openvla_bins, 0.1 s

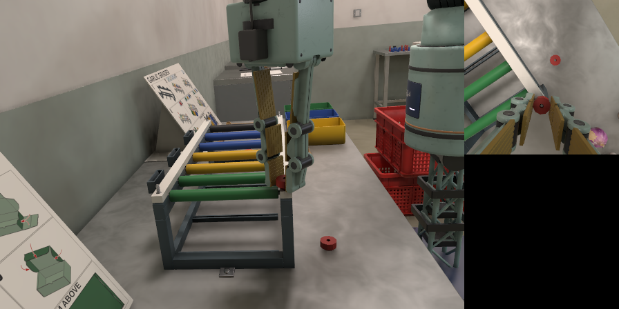R 79 26 545, 8 94 32, 67 19 -71, 27. Base. Camera 372, -9 -94 -32

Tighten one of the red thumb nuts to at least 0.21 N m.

128 128 128 130 158 139 21 128 128 128
